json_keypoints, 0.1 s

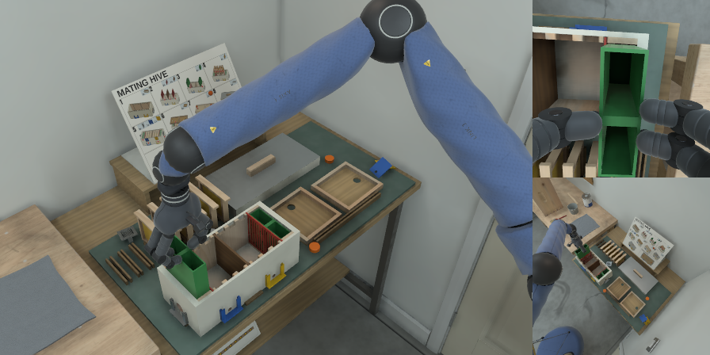R 604 -818 240, 3 -1 -100, 97 23 3, 30, tips 0 -28 159, 15 25 160, -15 25 161. Base. Camera 818 -18 1189, -36 -65 -66, -87 49 -1
{"arm": {"points": [600.0, -817.4, 359.9, 579.5, -824.1, 239.2, 628.0, -812.4, 240.6], "thumb": [0.0, -27.8, 158.6], "index": [15.2, 24.5, 160.3], "middle": [-15.2, 24.5, 160.7]}, "base": [0.0, 0.0, 0.000]}

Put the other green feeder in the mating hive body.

{"arm": {"points": [600.1, -815.8, 339.3, 586.8, -820.9, 218.8, 621.2, -812.6, 219.9], "thumb": [0.0, -21.7, 155.9], "index": [15.2, 19.9, 158.6], "middle": [-15.2, 19.3, 158.7]}}
